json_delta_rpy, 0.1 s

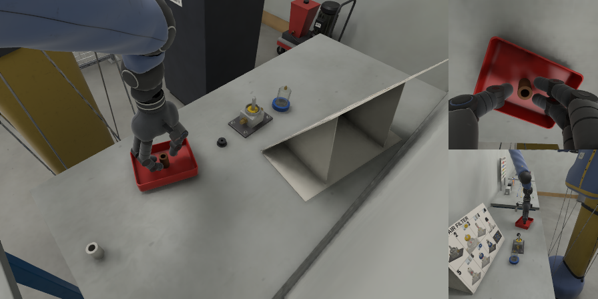R 534 -82 47, 0 0 -100, -33 -94 0, 32, tips 0 -28 176, 15 26 178, -15 26 178. Camera 854 -369 590, -28 56 -78, 87 49 4

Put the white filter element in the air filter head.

{"arm": {"position": {"x": 0.1, "y": -1.4, "z": 11.0}, "grip": 0.26}}
